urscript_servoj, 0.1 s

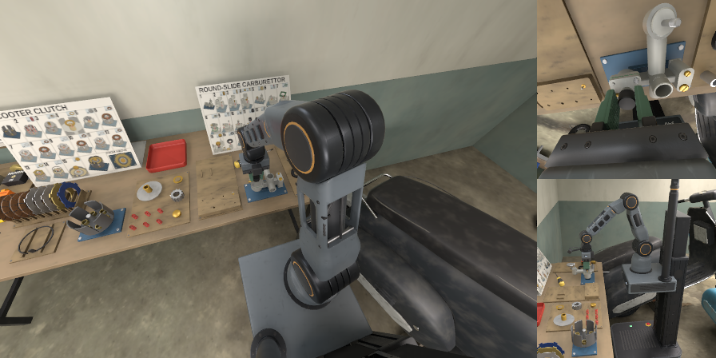R joints -10 13 120 0 46 12, 432 68 101, 1 0 -100, -2 -100 0, 26. Torso joints 459. Base. Head -17 54. Camera 10 145 650, 57 -17 -80, -29 -96 0
servoj([-0.1824, 0.2263, 2.0962, -0.0063, 0.8099, 0.2078])
rq_move(184)
set_torso([0.459])
set_base([0.000, 0.000, 0.0000])
set_head([-0.2949, 0.9346])

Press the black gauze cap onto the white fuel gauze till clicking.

rq_move(143)
set_base([0.000, 0.000, -0.0002])
